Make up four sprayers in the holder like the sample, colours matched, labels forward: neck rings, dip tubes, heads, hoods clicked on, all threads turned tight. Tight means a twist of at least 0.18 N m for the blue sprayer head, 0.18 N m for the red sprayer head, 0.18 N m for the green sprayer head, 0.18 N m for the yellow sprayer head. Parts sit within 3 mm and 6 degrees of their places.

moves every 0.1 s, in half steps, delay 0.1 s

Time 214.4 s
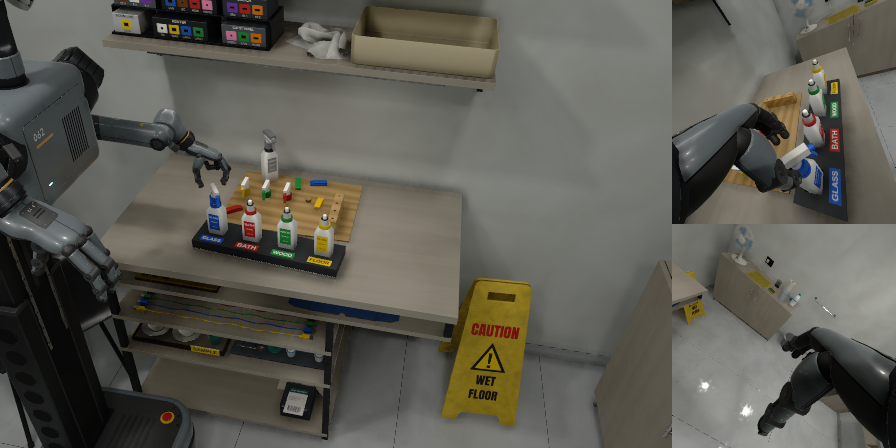C537 R407650416501600500599499484096t517487622i529606623m506607625r482607621e308652408 L414750629507598484408500461049t517486624i526421625m506421625r487460566e300691613

L499520498500494500500t500496500i500505500m500506500
L500514500t500496500i500505500m500506500
Lt500496500i500505500m500506500
Lt500496500i500505500m500506500
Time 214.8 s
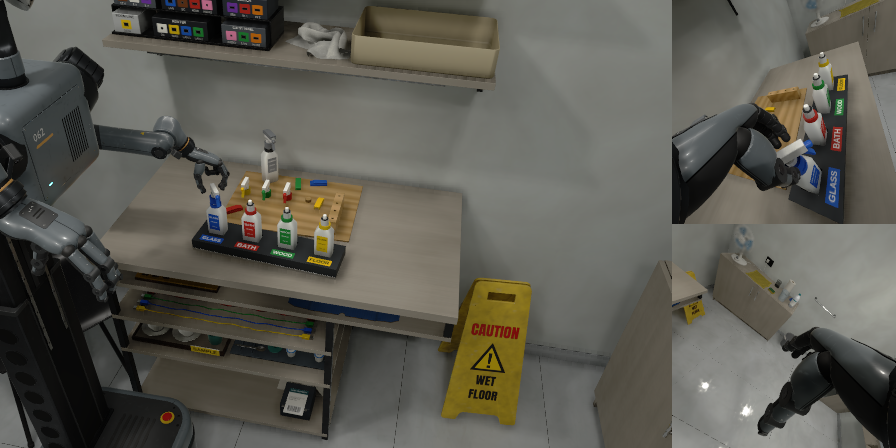C537 R407650416501600500599499484096t517487622i529606623m506607625r482607621e308652408 L414754629508598484410500457039t517482624i526427625m506427625r487460566e301693610

L500500500t500496500i500505500m500506500
Lt500496500i500505500m500506500
Lt499495500i500505500m500506500
Lt499495500i500505500m500506500
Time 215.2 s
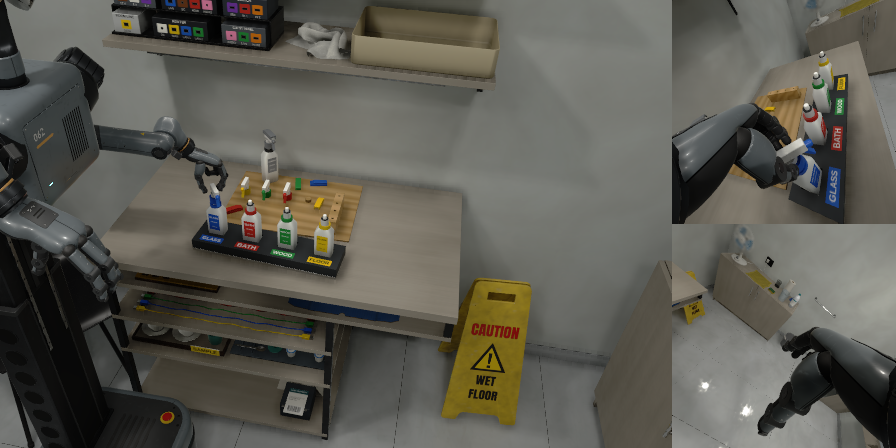C537 R407650416501600500599499484096t517487622i529606623m506607625r482607621e308652408 L414754629507598484410500457028t517478624i525433625m506435625r487460566e301693610

Lt500495500i500505500m500506500
Lt500495500i499505500m500506500
Lt500495500i499505500m500506500
Lt500495500i499506500m500506499
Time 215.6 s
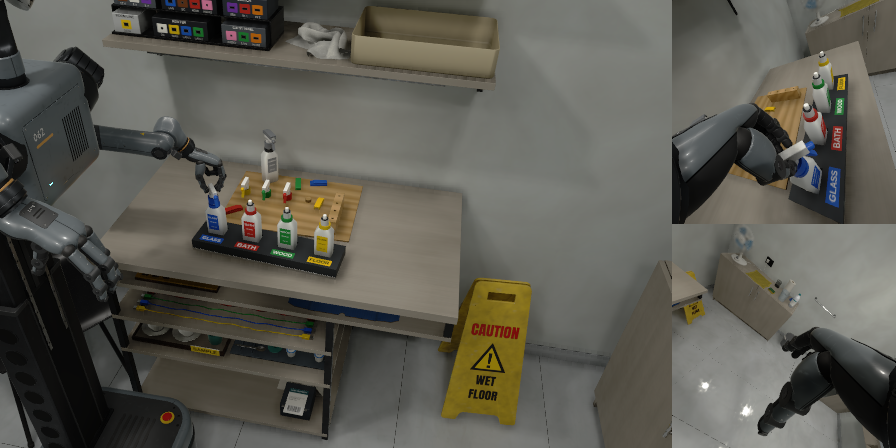C537 R407650416501600500599499484096t517487622i529606623m506607625r482607621e308652408 L414754629507598484410500457015t517472624i525439625m506442625r487460566e301693610

Lt500499500i499506500m500501499
Li499506500
Lt501489497i500504498m500506497
Lt503473491i499510495m500513494r500500498
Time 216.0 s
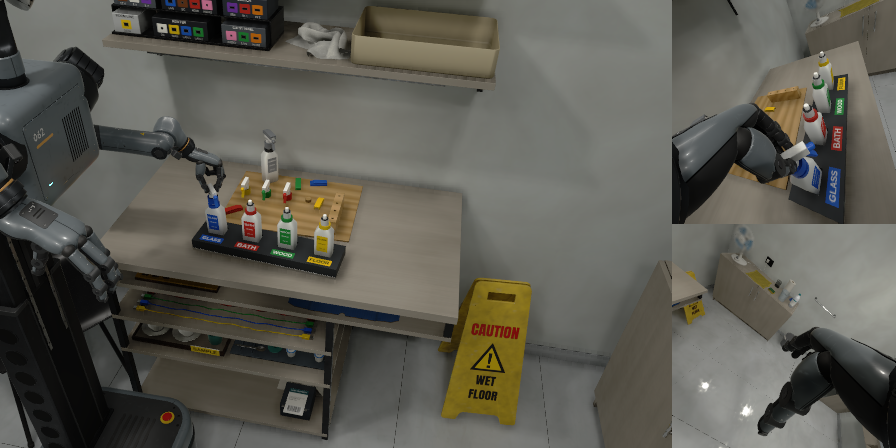C537 R407650416501600500599499484096t517487622i529606623m506607625r482607621e308652408 L414754629508598484410500457012t517472624i524444626m506443625r487460566e301693610

Lt505460482i499517491m500519490r500500497
Lt506459480i498520491m500520489
Li498520491r500500497
Li498520490r500500497
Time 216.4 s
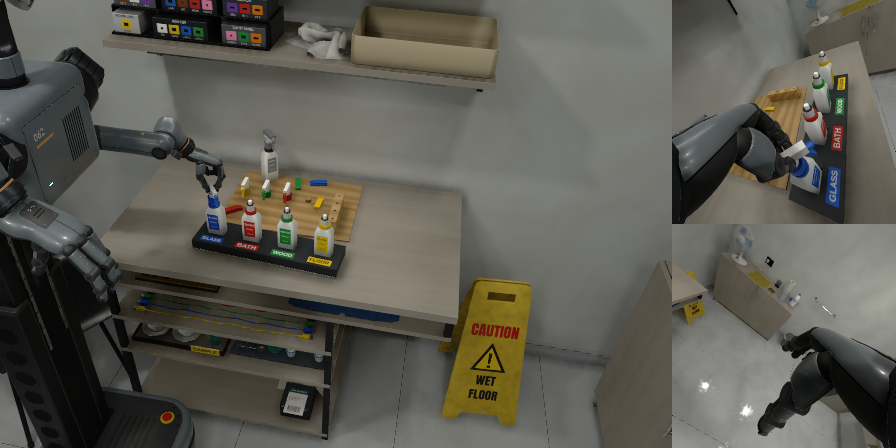C537 R407650416501600500599499484096t517487622i529606623m506607625r482607621e308652408 L414754629507598484410500457008t517468624i524444625m506445625r487459564e301693610

hold
L500500500500502500500m500521488r500500497
L500500500500514500500
L501500502500528500500
